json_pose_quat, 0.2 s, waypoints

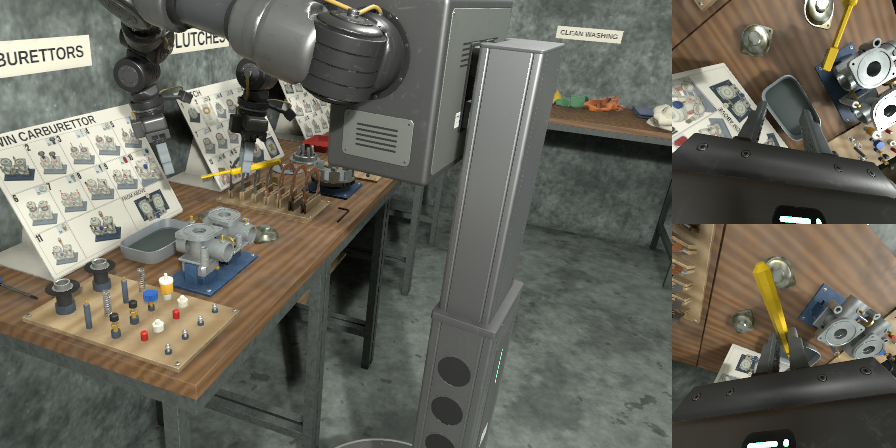R 461 -22 1033, 9 11 -99, -79 61 0, 13. L 596 84 1032, -14 -18 -97, -79 61 0, 46. Base. Camera -304 938 1428, 44 -81 -40, -87 -50 6
{"right": {"position": [0.461, -0.022, 1.033], "rotation": [0.062, -0.441, 0.895, 0.029], "gripper": 0.013}, "left": {"position": [0.596, 0.084, 1.032], "rotation": [0.103, 0.438, -0.892, 0.050], "gripper": 0.046}, "base": [0.000, 0.000, 0.000]}

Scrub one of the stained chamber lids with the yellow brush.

{"right": {"position": [0.461, -0.024, 1.033], "rotation": [0.063, -0.441, 0.895, 0.030], "gripper": 0.000}, "left": {"position": [0.595, 0.082, 1.033], "rotation": [0.102, 0.438, -0.892, 0.048]}, "base": [0.000, 0.000, -0.104]}
